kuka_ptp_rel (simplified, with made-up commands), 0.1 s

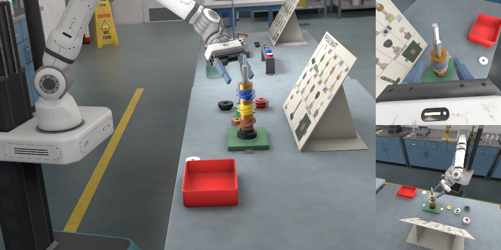R joints -16 24 104 -67 46 -72, 676 26 976, 55 -54 -64, -70 -72 0, 70. Torso joints 396. Camera 1006 -1502 1383, -29 90 -33, 96 29 -7

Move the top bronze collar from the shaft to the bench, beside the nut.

PTP_REL {A1 0.88, A2 0.72, A3 -0.84, A4 -0.01, A5 -0.65, A6 -0.63}
